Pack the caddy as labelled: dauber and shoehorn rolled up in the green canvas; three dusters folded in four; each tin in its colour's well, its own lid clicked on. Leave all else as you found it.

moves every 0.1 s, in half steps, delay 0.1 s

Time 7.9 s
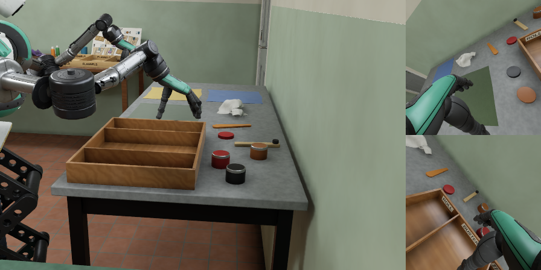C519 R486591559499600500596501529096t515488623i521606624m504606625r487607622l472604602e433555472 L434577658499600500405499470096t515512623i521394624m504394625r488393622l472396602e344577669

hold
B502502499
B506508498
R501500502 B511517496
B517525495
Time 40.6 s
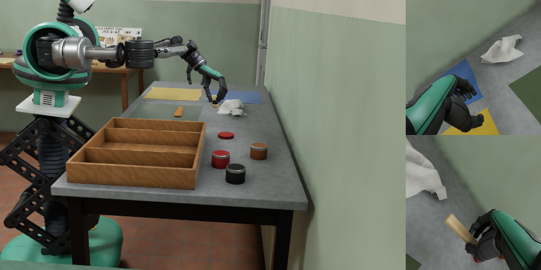C519 R515600652504596471600497502017t515531625i521563625m504562625r487556621l472559609e450548589 L496602750499600491400500506042t515482624i521425626m504425625r488424622l472423609e391576768

L508498487 B492514493
L508500487500498500500 B492514493
L508500487500498500500 B493514493
L510500486500496500500 B492515493
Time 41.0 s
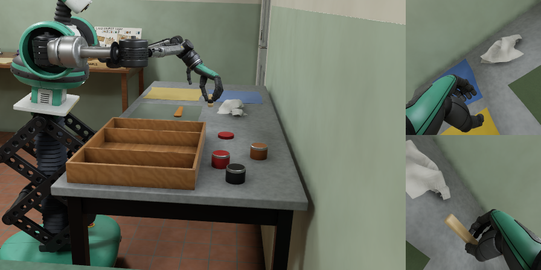C519 R511599654503596471600497500017t515531625i521563625m504562625r487556621l472559609e445548593 L495602750499600491400500506042t515482624i521425626m504425625r488424622l472423609e391577772

L511500487 B492515493
L510498486499498498500 B492515493
L508498487499498498500 B492515493
L510500486500496500500 B491515493
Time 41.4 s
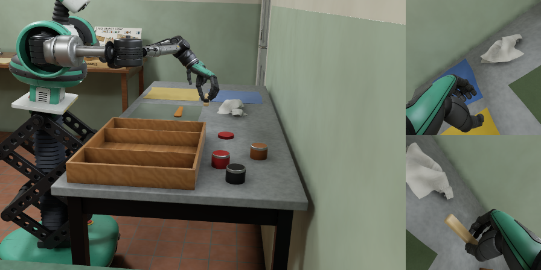C519 R507599657503596471600497498017t515531625i521563625m504562625r487556621l472559609e439548597 L496602750500600490400500506042t515482624i521425626m504425625r488424622l472423609e392578775

L510500486 B491516493
L508498484500498500500 B492516493
L510498486500498500500 B492516493
L512500486500496500500 B492515493
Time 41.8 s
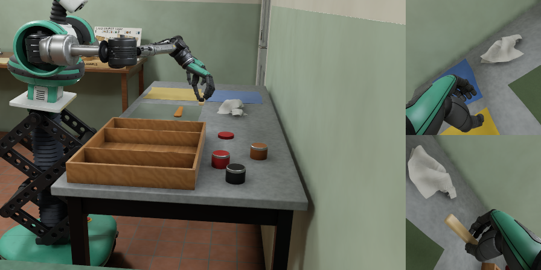C519 R503599660502596471600497496017t515531625i521563625m504562625r487556621l472559609e434548601 L495602750499600491400500506042t515482624i521425626m504425625r488424622l472423609e393578779

L511500485 B491515492
R499498498 L510498486500496500500 B491516492
L510498486 B491516493
L508500487500498500500 B492515493
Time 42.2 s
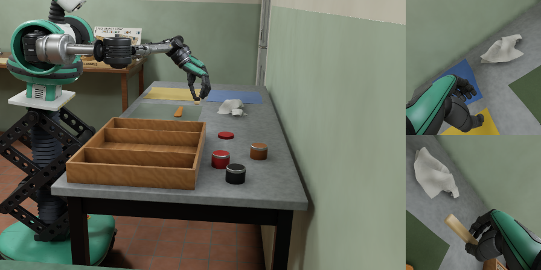C519 R498599663501596471600497494017t515531625i521563625m504562625r487556621l472559609e428548606 L496602750499600491400500506042t515482624i521425626m504425625r488424622l472423609e394579782

L510502486500498500500 B492515493
L511500485502496499500 B492515493
L510498486 B492515493
L508498487500498500500 B492515493
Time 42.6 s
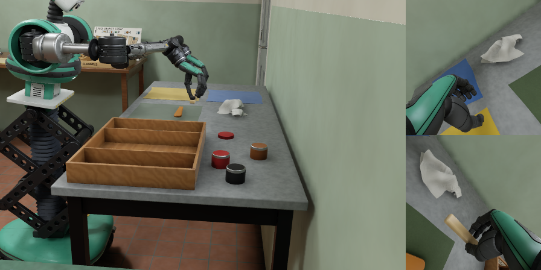C519 R495599666501596471600497492017t515531625i521563625m504562625r487556621l472559609e423548610 L496603750499600491400500506042t515482624i521425626m504425625r488424622l472423609e395579785

L508498487 B492515493
L510500486500496500500 B492514494
L508500487 B493513494
L508500487500498500500 B493513494
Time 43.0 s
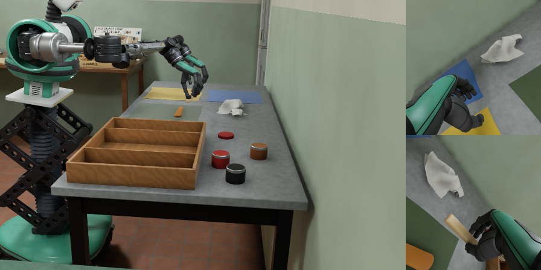C519 R491599669500596471599497490017t515531625i521563625m504562625r487556621l472559609e418548615 L495602750499600491400500506042t515482624i521425626m504425625r488424622l472423609e396579788

L508498487500498500500 B493513493
L509498489 B493513494
L507498490499498498500 B493512494
L507500490499498498500 B494512495
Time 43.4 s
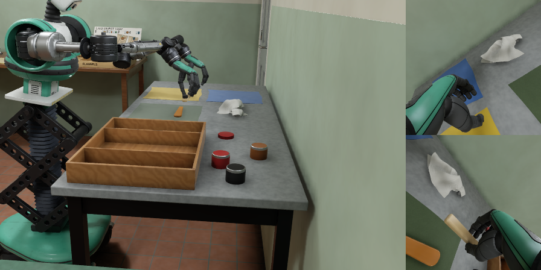C519 R488599672500596471599497488017t515531625i521563625m504562625r487556621l472559609e414548619 L495602750499600491400500506042t515482624i521425626m504425625r488424622l472423609e397579790

L506500488500498500500 B494511495
L507500490500498500500 B494511495
L506500491500498500500 B494510495
L506498491500498500500 B495510495
